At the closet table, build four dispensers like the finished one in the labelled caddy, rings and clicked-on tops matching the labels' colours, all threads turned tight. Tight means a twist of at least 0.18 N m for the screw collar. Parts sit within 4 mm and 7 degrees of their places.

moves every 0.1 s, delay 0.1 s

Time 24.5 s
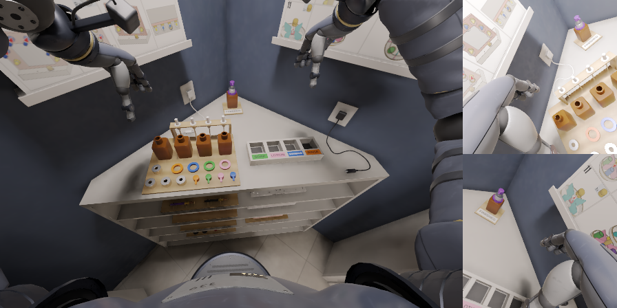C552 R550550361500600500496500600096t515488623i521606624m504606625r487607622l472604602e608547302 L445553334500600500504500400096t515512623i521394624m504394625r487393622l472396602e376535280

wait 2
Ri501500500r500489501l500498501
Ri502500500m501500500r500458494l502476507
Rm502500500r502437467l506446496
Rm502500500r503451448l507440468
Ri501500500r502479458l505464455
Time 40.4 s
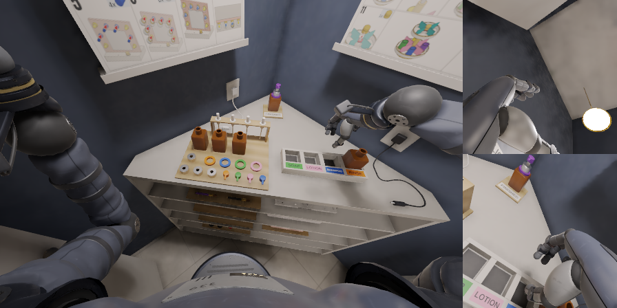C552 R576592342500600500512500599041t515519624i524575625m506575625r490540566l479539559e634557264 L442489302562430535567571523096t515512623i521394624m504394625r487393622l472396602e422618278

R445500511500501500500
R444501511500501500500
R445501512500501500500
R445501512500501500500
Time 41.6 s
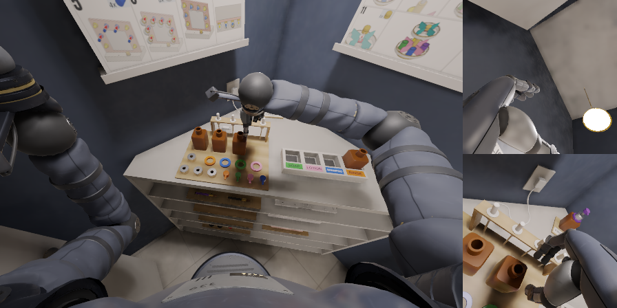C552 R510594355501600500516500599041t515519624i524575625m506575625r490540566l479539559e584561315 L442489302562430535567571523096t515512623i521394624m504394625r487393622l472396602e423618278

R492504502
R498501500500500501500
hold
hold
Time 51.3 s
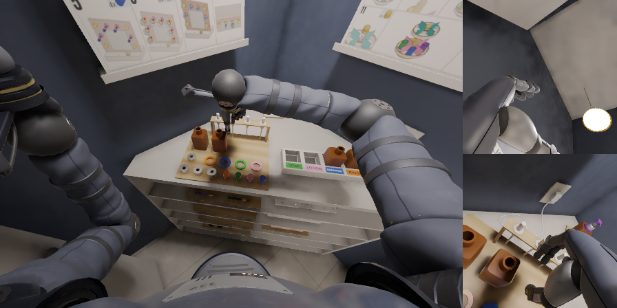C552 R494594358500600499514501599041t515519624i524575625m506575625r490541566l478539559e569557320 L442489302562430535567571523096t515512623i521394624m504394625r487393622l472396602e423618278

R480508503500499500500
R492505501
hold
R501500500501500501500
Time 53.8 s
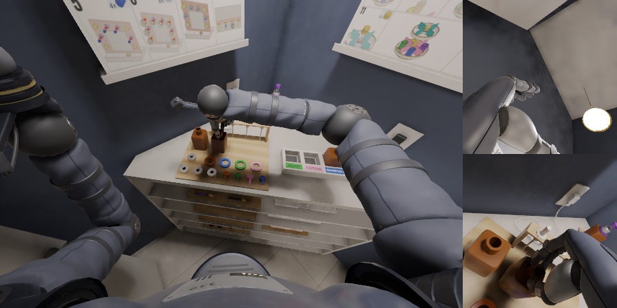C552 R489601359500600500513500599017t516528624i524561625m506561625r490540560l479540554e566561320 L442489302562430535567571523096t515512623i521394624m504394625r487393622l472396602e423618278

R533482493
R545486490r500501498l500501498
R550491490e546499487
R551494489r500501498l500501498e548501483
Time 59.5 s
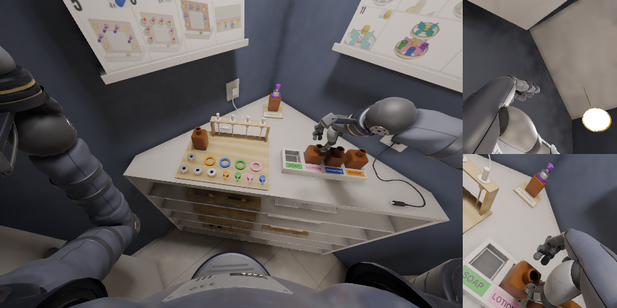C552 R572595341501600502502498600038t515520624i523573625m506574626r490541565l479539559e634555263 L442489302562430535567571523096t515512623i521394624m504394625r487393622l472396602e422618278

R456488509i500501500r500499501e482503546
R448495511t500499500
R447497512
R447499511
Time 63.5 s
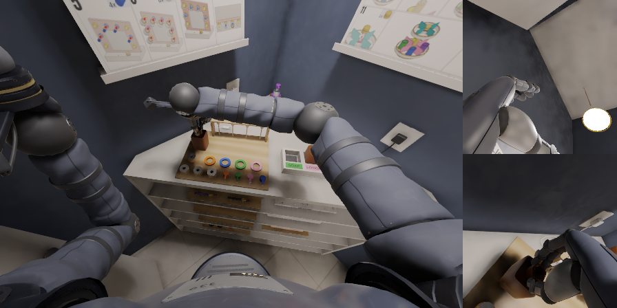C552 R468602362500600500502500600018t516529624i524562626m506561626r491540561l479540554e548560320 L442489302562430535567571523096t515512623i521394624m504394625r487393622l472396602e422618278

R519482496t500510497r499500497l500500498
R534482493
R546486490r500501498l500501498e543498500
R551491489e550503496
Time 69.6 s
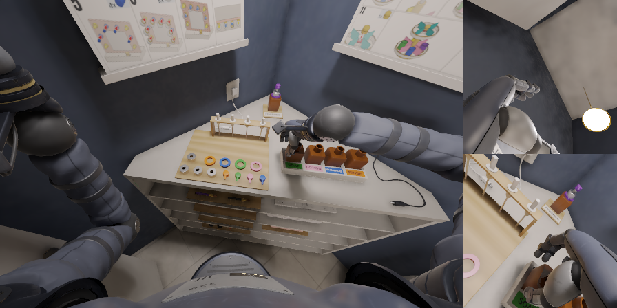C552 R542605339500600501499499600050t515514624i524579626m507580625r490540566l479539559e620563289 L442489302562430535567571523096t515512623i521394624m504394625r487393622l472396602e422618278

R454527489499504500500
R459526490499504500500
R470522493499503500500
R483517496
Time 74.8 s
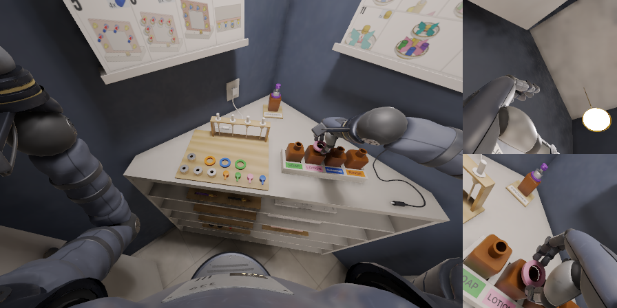C552 R576599340510599509505491599038t515518625i524571625m506571625r490542560l478541554e634556262 L442489302562430535567571523096t515512623i521394624m504394625r487393622l472396602e423618278

R501505501498500503500
R501508501495500506500
R501509501494500507500
R500508500496500505500
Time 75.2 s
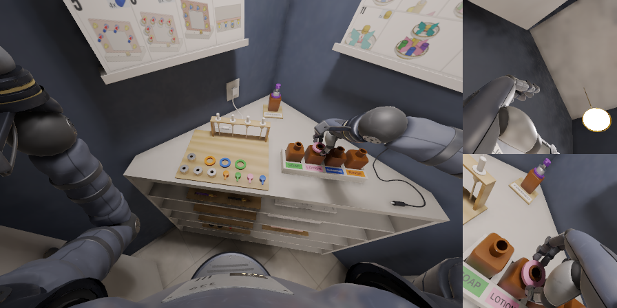C552 R576602340503600502506497600038t515518625i524571625m506571625r490542560l478541554e635556261 L442489302562430535567571523096t515512623i521394624m504394625r487393622l472396602e422618278

R500507500
hold
hold
hold
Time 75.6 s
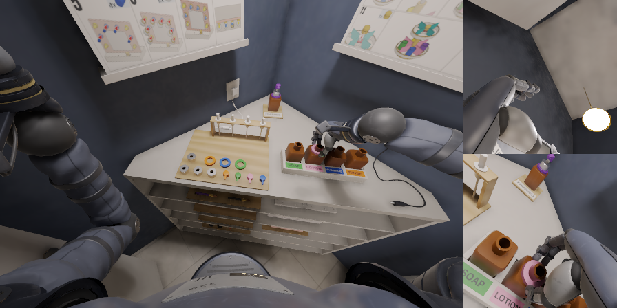C552 R576604340501600501506499600038t515518625i524571625m506571625r490542560l478541554e635556261 L442489302562430535567571523096t515512623i521394624m504394625r487393622l472396602e423618278

R500501500t500503500i500498500m500499500
Rt499500500i500499500m500499500
Rt500498500i500502500m500502500
Rt500497500i500503500m500503500
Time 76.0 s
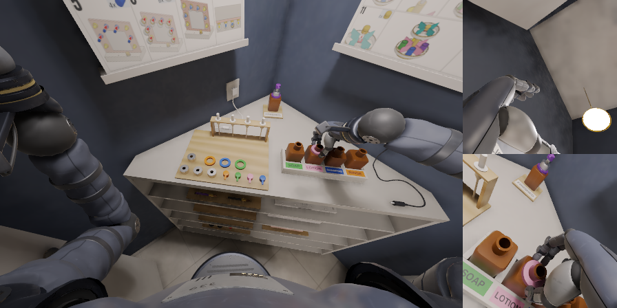C552 R576604340501600501506499600040t514517625i524572626m506571625r490542560l478541554e635556261 L442489302562430535567571523096t515512623i521394624m504394625r487393622l472396602e423618278

Rt500496500i500504500m500504500
Rt500498500i500505500m500505500r500500501l500500501
Rt501500500r500500502l500499503
R500499500t501502500r500500503l501498503
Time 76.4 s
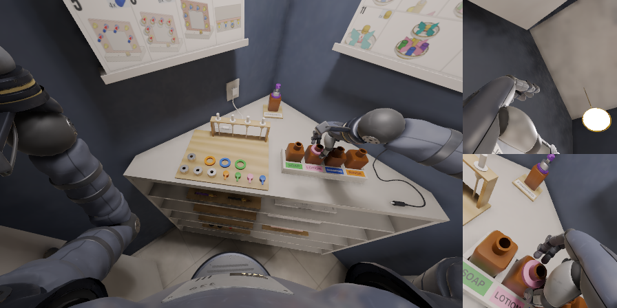C552 R576604340501600501506499600048t514514625i524577626m506577625r490542561l478541555e635556261 L442489302562430535567571523096t515512623i521394624m504394625r487393622l472396602e422618278

R500492500l501499503
R499484500r500500502l501499502
R492475499500498500500r500500502l500500502
R482471498500496500500t500499500i500501500m500502500
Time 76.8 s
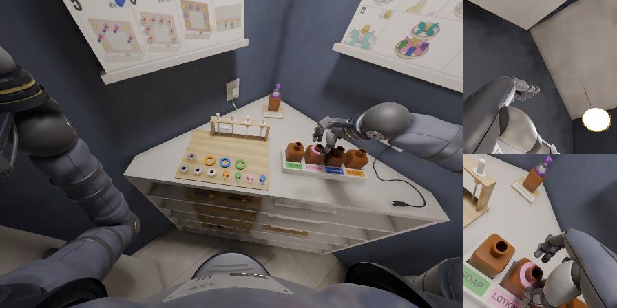C552 R574598340501600501505499600047t515516625i524578626m506578625r490541564l479539559e634555262 L442489302562430535567571523096t515512623i521394624m504394625r487393622l472396602e422618278

R468479498500494500500r500499501
R457493498499492500500r500499501e488502533
R451506498499490500500t500499500
R450513498500490500500
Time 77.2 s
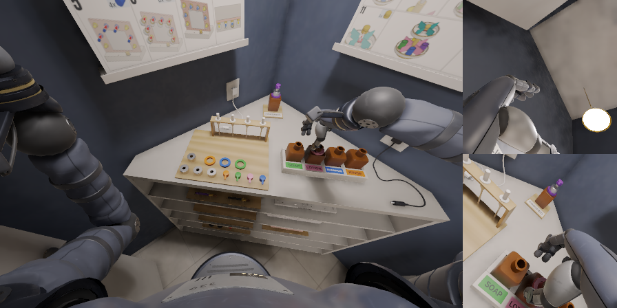C552 R558593339501600501493499600049t515515625i524579626m506579625r490541565l478539559e630556275 L442489302562430535567571523096t515512623i521394624m504394625r487393622l472396602e422617278

R450519498500490501500r500500501
R452521498499490501500
R452522497499490501500
R452522497500490500500
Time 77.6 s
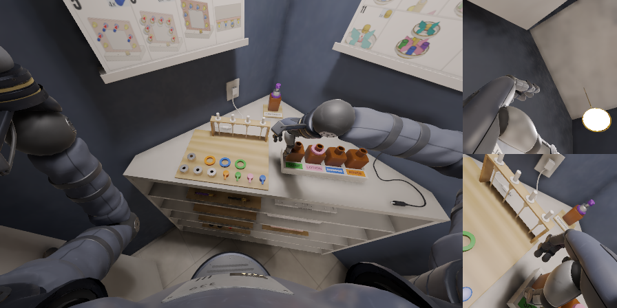C552 R537602338500600500478500598050t515514625i524579626m506580625r490540566l478539560e619562290 L442489302562430535567571523096t515512623i521394624m504394625r487393622l472396602e422617278

R452523498500490500500
R453523498500491501500
R456523497500491501500
R460521497500492501500
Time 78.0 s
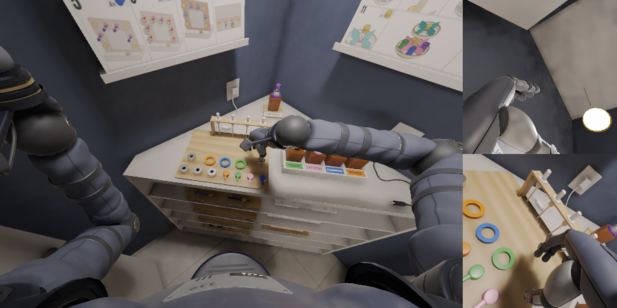C552 R517612337500600500465500594050t515514625i524579626m506580625r490540566l479539560e606570301 L442489302562430535567571523096t515512623i521394624m504394625r487393622l472396602e422617278

R472518498500494500500
R484514499
R493508499
R498502500500499501500
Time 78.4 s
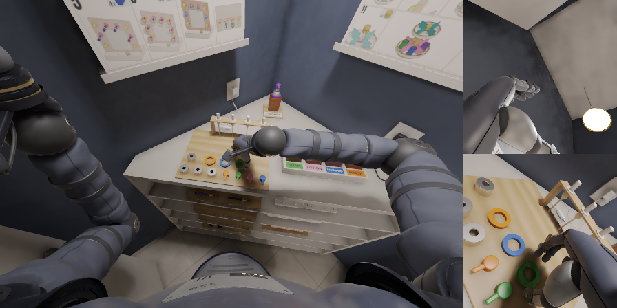C552 R508618337500600500460500592050t515514625i524579626m506580625r490540566l479539560e599574305 L442489302562430535567571523096t515512623i521394624m504394625r487393622l472396602e422617278

hold
hold
R501504500
R502509500
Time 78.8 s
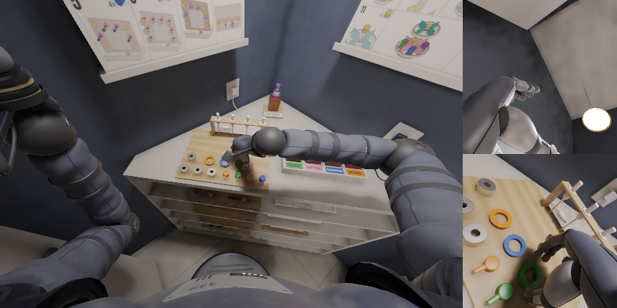C552 R508618337500600500459500591050t515514625i524579626m506580625r490540566l479539560e599574305 L442489302562430535567571523096t515512623i521394624m504394625r487393622l472396602e422617278

R502511500
R501510500t500504500i500495500m500496500
R500507500t500505500m500495500
Rt500505500i500494500m500495500
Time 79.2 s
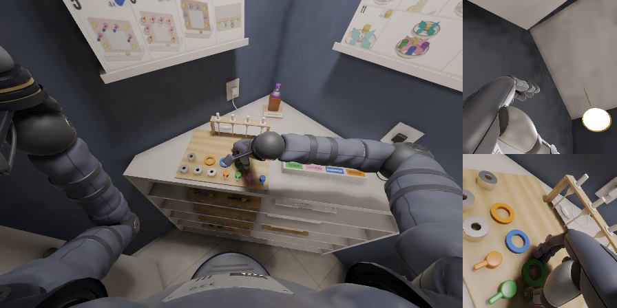C552 R509622337499600500459500591045t515516625i524575626m506577625r490540566l479539560e600576304 L442489302562430535567571523096t515512623i521394624m504394625r487393622l472396602e422617278

Rt500505500i500494500m500495500
R500502500t500505500i500494500m500495500
Rt500501500i499499500m500495500
Rm500495500
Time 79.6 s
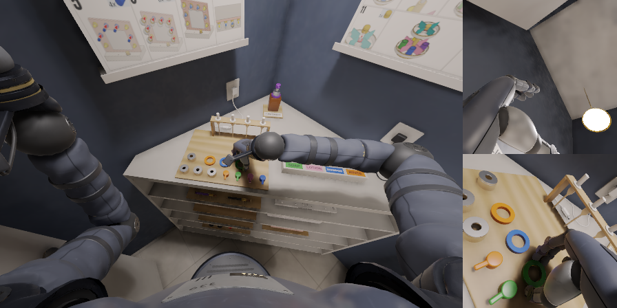C552 R508622337499600500459500591039t515517625i524571626m506571626r490540566l479539560e600576304 L442489302562430535567571523096t515512623i521394624m504394625r487393622l472396602e422617278

Rt501505499i499496499m500499499
Rt501510499i500494499m500498499r500500497l500500498
R501501499l501500497
R502494500r500500497
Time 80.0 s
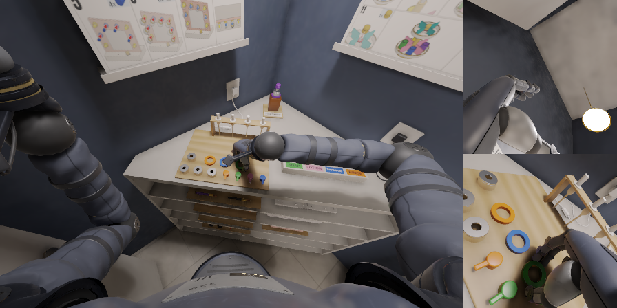C552 R509622337500600500459500591038t515518625i524570626m506571625r490540564l479539558e600576304 L442489302562430535567571523096t515512623i521394624m504394625r487393622l472396602e422618278

R505486501501501499500m500497499r500500497l501501498
R516475502502503499500r500500497l500500498
R529469502502505499500
R539468503502507499500r500500497l500500498
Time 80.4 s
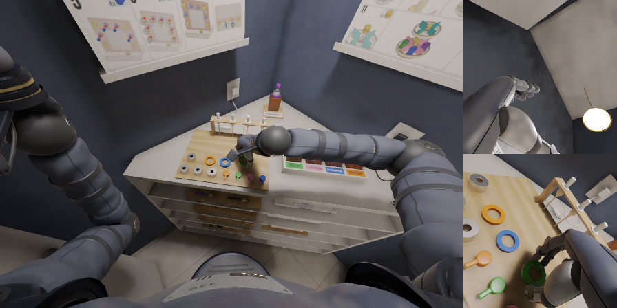C552 R516613338501600502463499593037t515518625i524571626m506571625r490540561l479539555e605570302 L442489302562430535567571523096t515512623i521394624m504394625r487393622l472396602e422617278

R544471504503508498500
R546474505503508498500
R547475505502508498500r500501499l500501499
R547476505502508498500
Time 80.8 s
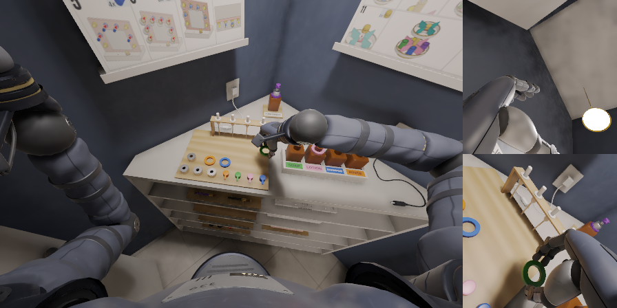C552 R535601340504600505474496597037t515518625i524571626m506571625r490541559l479540553e618562291 L442489302562430535567571523096t515512623i521394624m504394625r487393622l472396602e422617278

R547478505503508498500
R544483504503508498500r499501499l500501499
R539489504502507498500
R527499503501505499500
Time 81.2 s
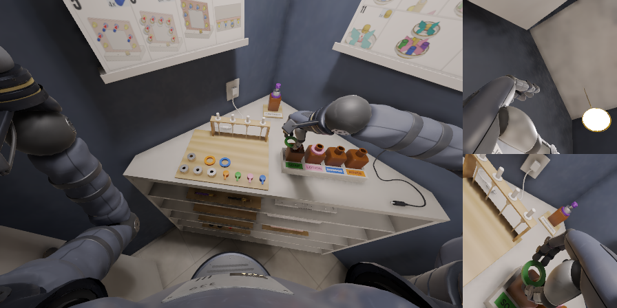C552 R554594342507599509485492599037t515518625i524571626m506571625r490542558l478542552e627557279 L442489302562430535567571523096t515512623i521394624m504394625r487393622l472396602e422617278

R516506502501503499500
R507507501
R501502500
hold
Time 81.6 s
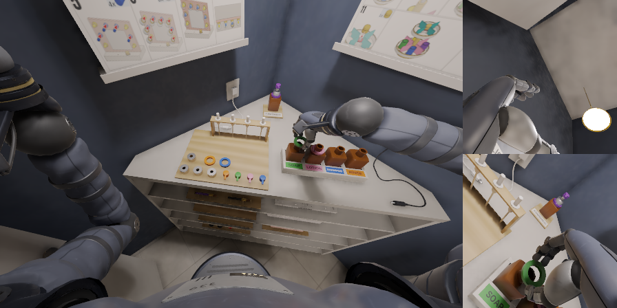C552 R558596342508599509488492599037t515518625i524571626m506571625r490542557l478542552e629557275 L442489302562430535567571523096t515512623i521394624m504394625r487393622l472396602e422617278

hold
hold
R499504500
R499507500501500500500
R499507501
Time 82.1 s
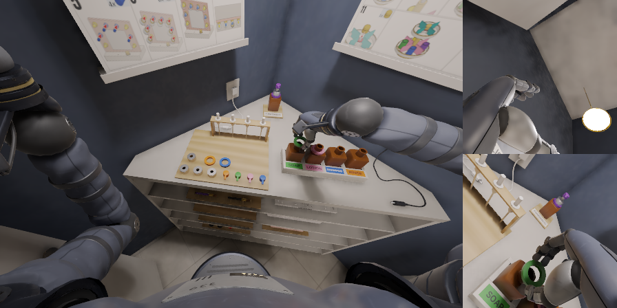C552 R558597342508599510488491599037t515518625i524571626m506571625r490542557l478542552e629558275 L442489302562430535567571523096t515512623i521394624m504394625r487393622l472396602e422617278

R501504501
R502503502
R502503502
R501504501498500502500
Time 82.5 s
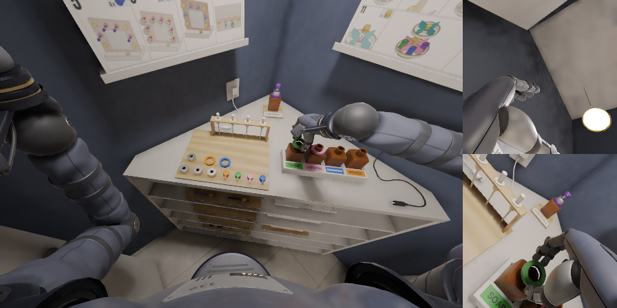C552 R558598343508599510488491599037t515518625i524571626m506571625r490542557l478542552e629559275 L442489302562430535567571523096t515512623i521394624m504394625r487393622l472396602e422617278

R500505500497500503500
R501507501495500505500
R501509501493500506500
R501509501495500504500
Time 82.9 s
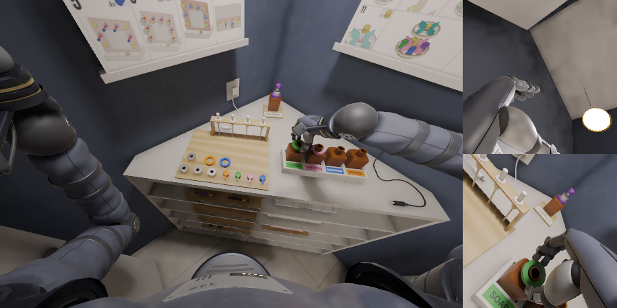C552 R558601343502600504488496599037t515518625i524571626m506571625r490542557l478542552e630559274 L442489302562430535567571523096t515512623i521394624m504394625r487393622l472396602e422617278

R500507500498500502500
hold
hold
hold
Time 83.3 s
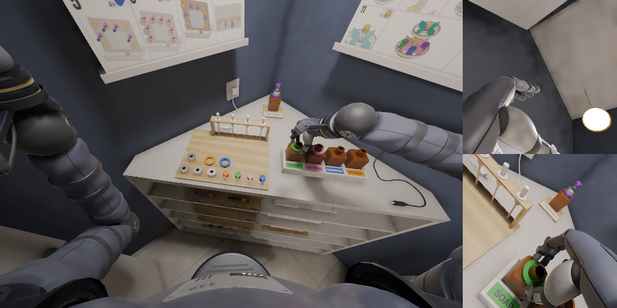C552 R558603343499600501488499599037t515518625i524571626m506571625r490542557l478542552e630559274 L442489302562430535567571523096t515512623i521394624m504394625r487393622l472396602e422617278

hold
R500501500t500504500i500497500m500499500
Rt500501500i500499500m500499500
R500501500t500499500i500502500m500502500
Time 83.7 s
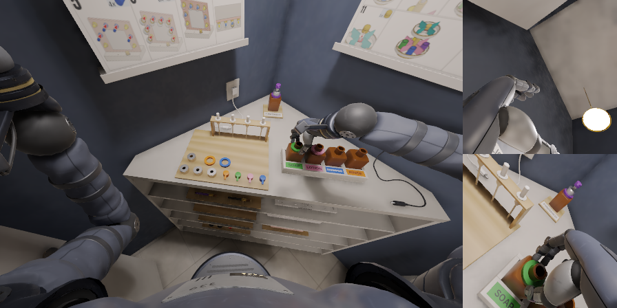C552 R558603343499600501488499599039t515517625i525571626m506571625r490542557l478542552e630559274 L442489302562430535567571523096t515512623i521394624m504394625r487393622l472396602e422617278

Rt500497500i500503500m500503500
Rt500496500i500504500m500504500
Ri500507500m500505500r500500502l500500502
Rt500500499i499507500l500498504
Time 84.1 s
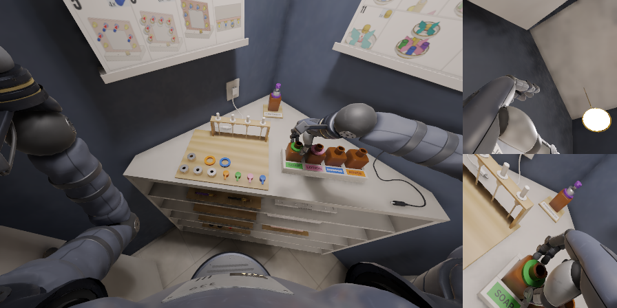C552 R558604343499600501488499599047t514514625i525575626m506575625r490542558l478542553e630559274 L442489302562430535567571523096t515512623i521394624m504394625r487393622l472396602e422617278

Ri499504500r500499506l500499503
R499499500t501502500i499500500l501498503
R499493500r500499505l501499503
R497486500500501500500r500500502l501499503
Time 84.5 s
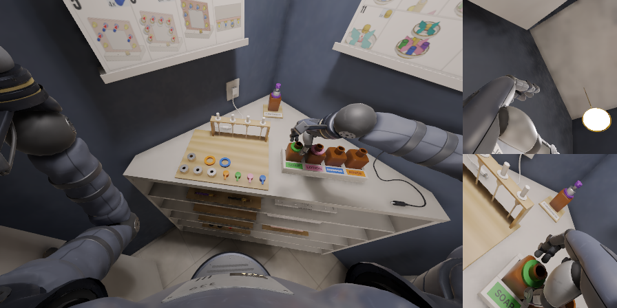C552 R558603343499600501488499599048t515515625i523579626m506577625r490541564l478539557e630559274 L442489302562430535567571523096t515512623i521394624m504394625r487393622l472396602e422617278

R487485499500504500500r500500502
R473490498500506500500t500499500i500501500m500502500e483500529
R459500498500509500500l500500501e473504542
R450508498500512500500
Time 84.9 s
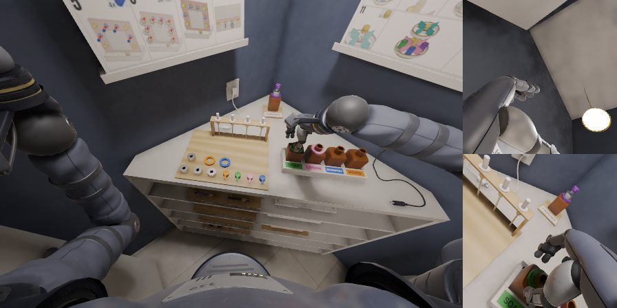C552 R548599342499600501497499600049t515515625i523579626m506579625r490541566l478539559e623560285 L442489302562430535567571523096t515512623i521394624m504394625r487393622l472396602e422618278

R447513497499513499500
R447515497499513499500
R447516497500513500500
R447517496500513500500e443504538
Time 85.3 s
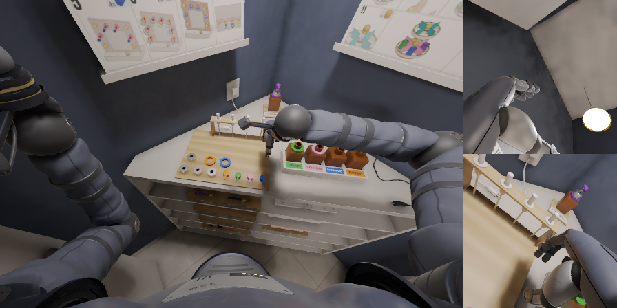C552 R525605341500600500516500599049t515515625i523579626m506579625r490541566l478539560e601566306 L442489302562430535567571523096t515512623i521394624m504394625r487393622l472396602e422618278

R447517496500513500500e440487535
R448516497500513500500e439479530
R450516497500512500500e439479523
R455517497500511500500e443482515 Le501500499
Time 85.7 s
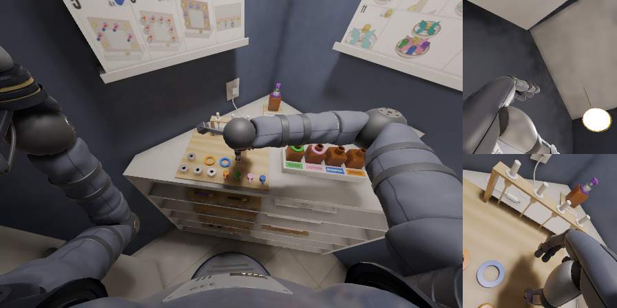C552 R503612340500600500534500594050t515515625i523579626m506579625r490541566l478539560e575559318 L442488302562430535567571523096t515512623i521394624m504394625r487393622l472396602e422617279

R468515498500508501500e459491508
R482512498500505501500e478501503
R493507499e489506500
R498502500e498502500
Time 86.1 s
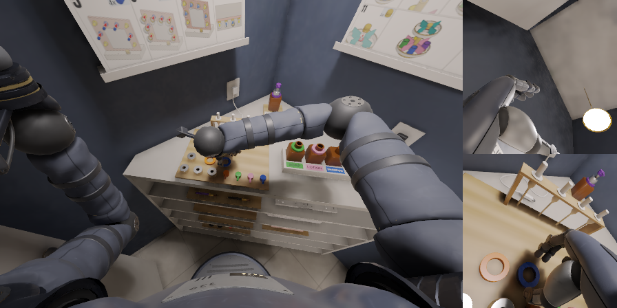C552 R494618339500600500543500590050t515515625i523579626m506579625r490541566l478539560e563558321 L442489302562430535567571523096t515512623i521394624m504394625r487393622l472396602e422617278

hold
hold
hold
hold
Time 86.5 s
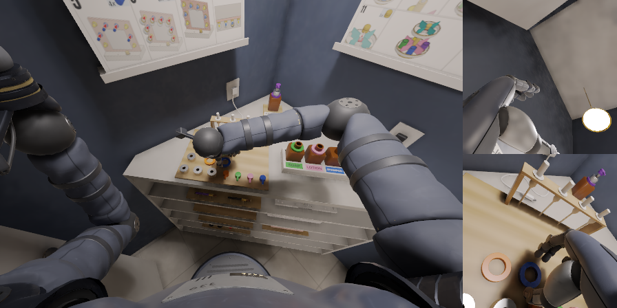C552 R493618339500600500542500591050t515515625i523579626m506579625r490541566l478539560e563558321 L442489302562430535567571523096t515512623i521394624m504394625r487393622l472396602e422617278

R500504500
R500509499
R500511499
R500510500t500505500i500495500m500496500
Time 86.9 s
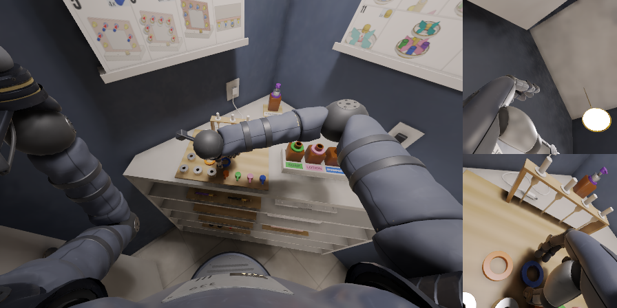C552 R493621339500600500542500591050t515515625i523579626m506579625r490541566l478539560e562559321 L442489302562430535567571523096t515512623i521394624m504394625r487393622l472396602e422617278

R500506500m500495500
R500503500t500505500i500494500m500495500
Rt500505500i500494500m500495500
Rt500505500i500493500m500495500
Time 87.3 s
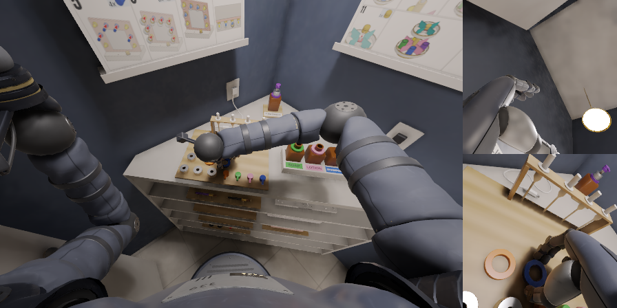C552 R493622339500600500542500591041t515518625i523573626m506573625r490541566l478539560e562560321 L442489302562430535567571523096t515512623i521394624m504394625r487393622l472396602e422617279

Rt500502500i500493500m500495500
Rt500503499i500497499m500499499
Rt501508499i500496499m500498499r500500499l501500499
Rt501512498i500496499m500497499r500500497l501500497
